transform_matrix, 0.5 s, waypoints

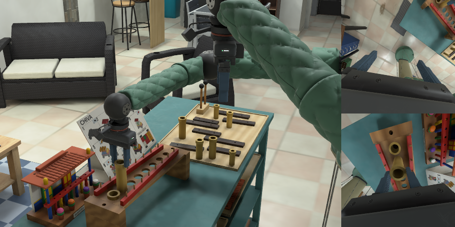R 909 18 241, 0 -1 -100, 89 -45 0, 42. L 590 319 635, 0 0 -100, 0 -100 0, 110. Base. Camera 644 1303 1003, 6 -91 -41, -100 -7 0
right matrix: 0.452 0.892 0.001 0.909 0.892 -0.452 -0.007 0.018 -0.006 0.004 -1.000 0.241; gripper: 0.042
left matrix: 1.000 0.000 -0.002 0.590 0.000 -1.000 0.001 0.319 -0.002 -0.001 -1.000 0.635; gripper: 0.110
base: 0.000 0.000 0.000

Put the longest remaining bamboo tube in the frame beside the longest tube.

right matrix: 0.452 0.892 0.002 0.909 0.892 -0.452 -0.008 0.018 -0.006 0.006 -1.000 0.185; gripper: 0.032
left matrix: 1.000 0.000 -0.003 0.590 0.000 -1.000 0.002 0.319 -0.003 -0.002 -1.000 0.635
